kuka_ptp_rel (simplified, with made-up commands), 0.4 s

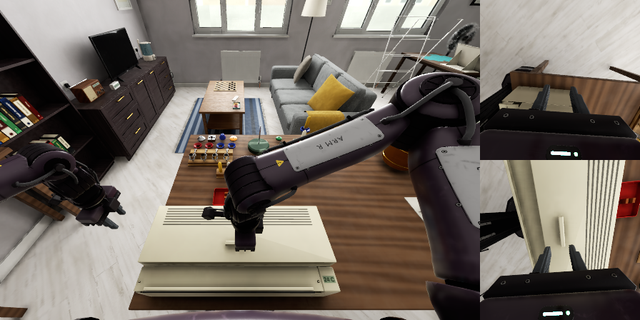R joints 109 14 -107 125 -70 8 110, 308 -10 249, 0 0 -100, 100 0 0, 36. L joints 107 85 -116 109 -81 -2 24, 384 425 213, 0 0 -100, 100 1 0, 40. Torso joints 778. Base. Head 0 45. Camera 137 4 752, 70 0 -71, 0 -100 0

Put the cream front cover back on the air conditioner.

R: PTP_REL {A1 8.44, A2 7.72, A3 1.08, A4 7.82, A5 1.02, A6 7.22, A7 0.69}
L: PTP_REL {A1 -0.08, A2 -0.09, A3 -0.06, A4 -0.41, A5 0.14, A6 0.13, A7 -0.32}
